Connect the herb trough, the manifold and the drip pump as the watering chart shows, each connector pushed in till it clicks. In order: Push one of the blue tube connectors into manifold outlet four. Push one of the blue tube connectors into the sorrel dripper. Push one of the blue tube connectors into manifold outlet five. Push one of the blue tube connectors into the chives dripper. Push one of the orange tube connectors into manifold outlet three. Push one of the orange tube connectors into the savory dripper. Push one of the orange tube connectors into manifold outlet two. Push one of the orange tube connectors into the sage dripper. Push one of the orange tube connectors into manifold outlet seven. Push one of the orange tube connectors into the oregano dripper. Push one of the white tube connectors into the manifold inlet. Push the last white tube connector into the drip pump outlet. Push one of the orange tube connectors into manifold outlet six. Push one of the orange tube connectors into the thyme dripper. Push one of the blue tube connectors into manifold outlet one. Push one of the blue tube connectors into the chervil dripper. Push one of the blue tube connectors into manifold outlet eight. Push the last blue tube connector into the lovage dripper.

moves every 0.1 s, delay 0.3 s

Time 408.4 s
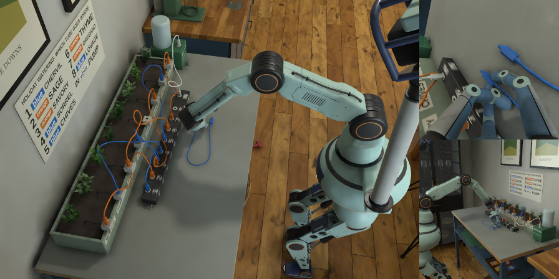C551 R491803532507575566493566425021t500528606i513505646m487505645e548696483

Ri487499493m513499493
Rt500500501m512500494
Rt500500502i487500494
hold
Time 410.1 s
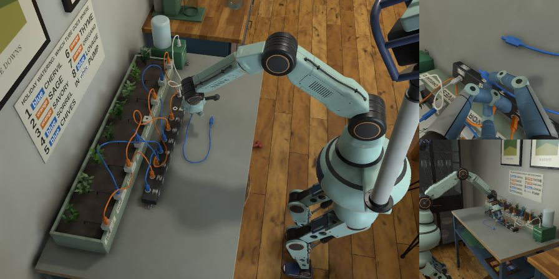C551 R487789535497590544459539417017t500527603i511502644m488503644e557682490

R492495507482516520500
R493496507484514518500
R495497506486513516500
R495497505488511514500
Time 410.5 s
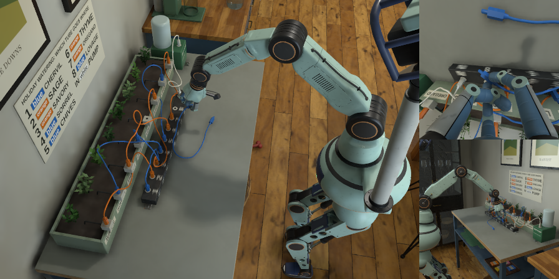C551 R483786538475595520431497427017t500527604i511502644m488503644e563677497

R495498504488510512500
R496499503489509511500
R496498503490509511500
R496498504490509511500
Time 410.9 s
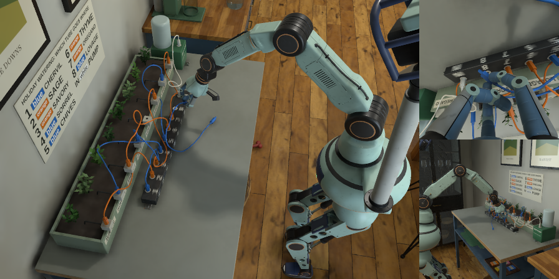C551 R480784540455589507423466446017t500527604i510502644m488503644e567675502

R495498505490509512500
R494498504490510512500
R494498505489511513500
R493500505488511514500
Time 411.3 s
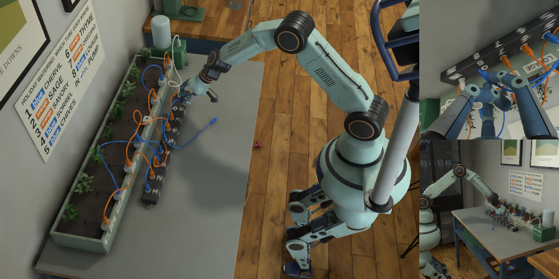C551 R478783542442582501424447463017t500527604i511502644m488503644e569675505

R489504506487512515500
R486508506487513516500
R487513504491509510500
R489515502
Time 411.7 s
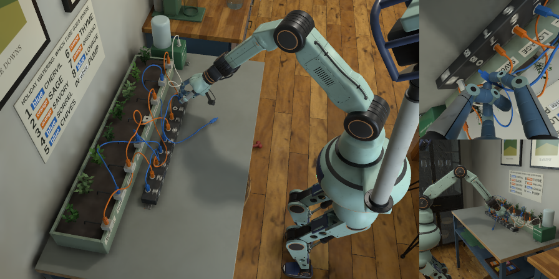C551 R475783543428569499432429485017t500527604i511502644m488503644e569677509

R493509500
R498503500500500501500
hold
hold
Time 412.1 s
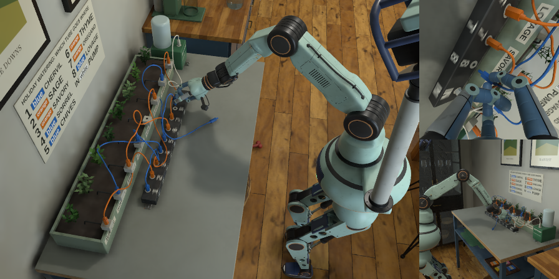C551 R469787545419558500442419503017t500527604i511502644m488503644e565685512

hold
R501502500499500502500
R502505500498500504500
R503506500498500505500
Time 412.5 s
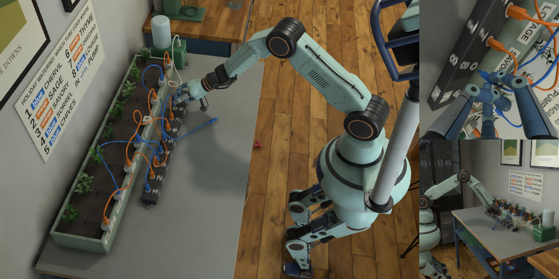C551 R468788545418558500442418503017t500527604i511502644m488503644e564686512

R503505501498500506500
R502505500
R501505500
R500504500
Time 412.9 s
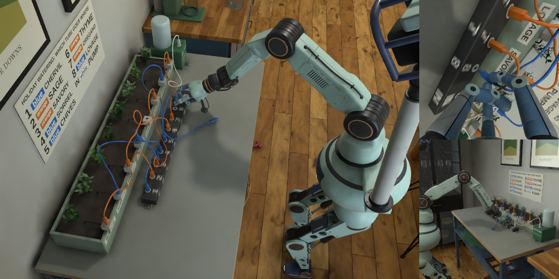C551 R469790545416554499446416504017t500527604i511502644m488503644e564687513

R500505500
R500505500
R500505500
R501505500
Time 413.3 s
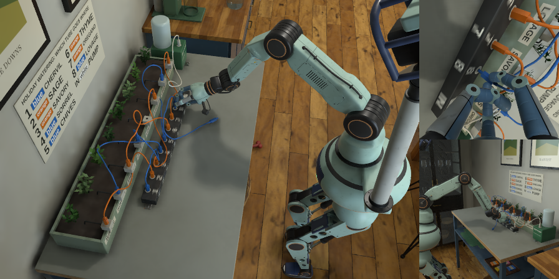C551 R470792545414551498449414505017t500527605i511502644m488503644e563690515

R501506499
R501507499
R500507500
R500500500500500500500
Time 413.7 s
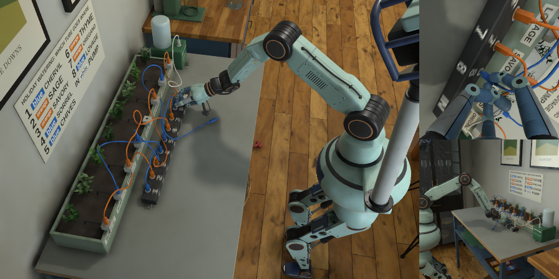C551 R470793545414550498450414505017t500527604i510504645m488504644e563691515

hold
hold
hold
R500501500
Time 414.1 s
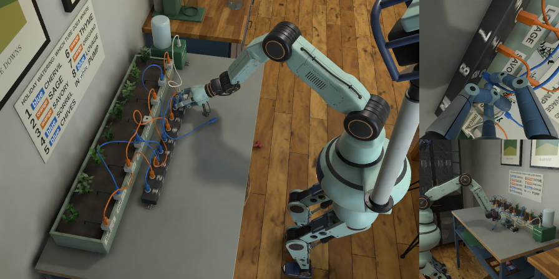C551 R470794545414550498450414505018t500527604i510504645m488505644e562692515

hold
Rt500500498i494499497m507498496
Rt500499501i506503499m494503499
Rt500499502
Rt500499503i506503499m494503499
Rt500500502i507505501m495504501
Rt500500502i503503502m499503502
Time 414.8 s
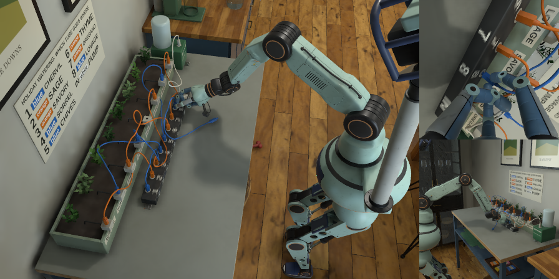C551 R470794545414550498450414505019t500527604i512504644m487505643e562691515

Rt500500503i501502503m502501503
Ri499501502
Rm502500502
hold
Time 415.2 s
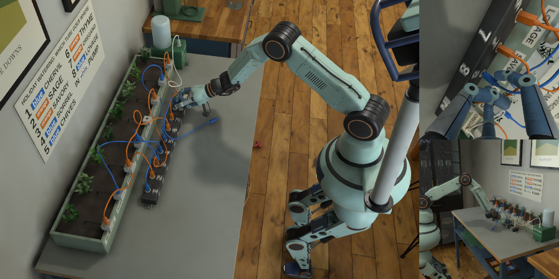C551 R470794545414550498450414505029t500526607i518509645m481509644e562692515

hold
R499496500
R497493500
R496492500
R496493500
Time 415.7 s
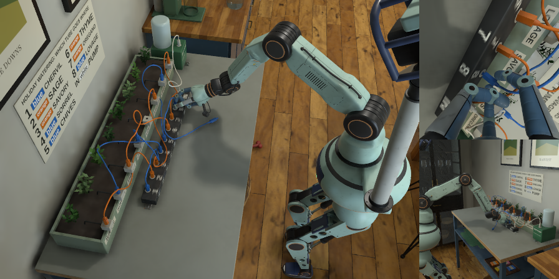C551 R470794545414550498450414505027t500526609i517510646m483510647e562691515

R498495500
hold
R500500500
hold
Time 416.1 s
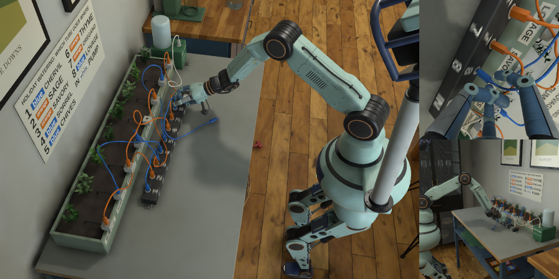C551 R468791545414550498450414505027t500526609i517510646m484510647e563690514

Rt500501497i493497501m507496501
Ri486492493m514492493
Rt500501497
Ri487492492m514492492
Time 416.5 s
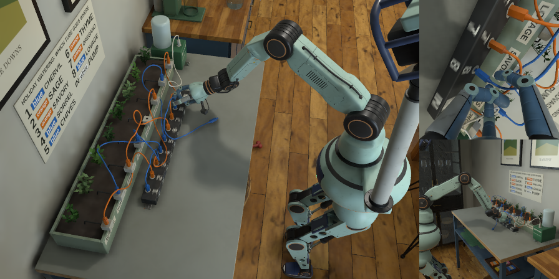C551 R468791545414550498450414505027t500526609i517510646m484509647e563689514

Ri487493491m514494491
Ri486495491
Rt500500499m514496491
Rt500500498
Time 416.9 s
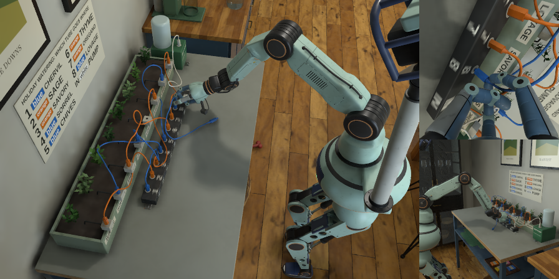C551 R468790545414550498450414505014t500527606i509504643m491503644e563689514

Rt500500499
hold
hold
R499503500
R498505500
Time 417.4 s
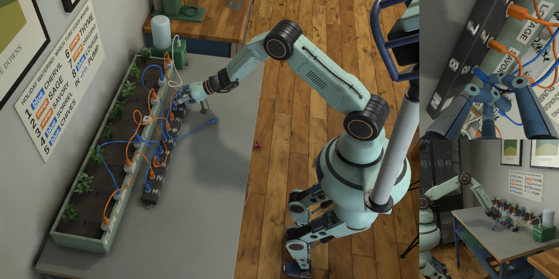C551 R468790545414550499450414505013t500527604i508502642m492502643e563689514

R499508499
R499511499
R500514500
R500516500
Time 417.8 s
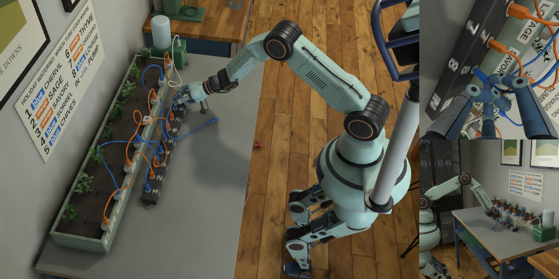C551 R468791545413550499450413505013t500527605i508503641m492503643e563690514

R500517499t500499499
R500516499
R501515499
R501512499t500500501
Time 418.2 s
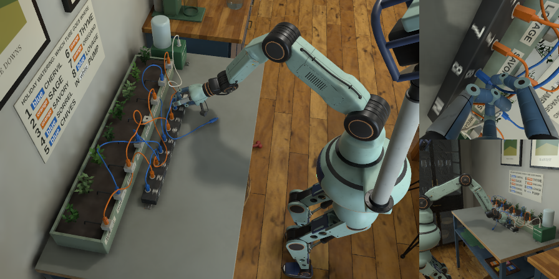C551 R467793545413549499451413505017t500527604i508508642m492508643e562692515

R500503499t500501502
R500494499t500501501
R500494499
R501498499500500499500
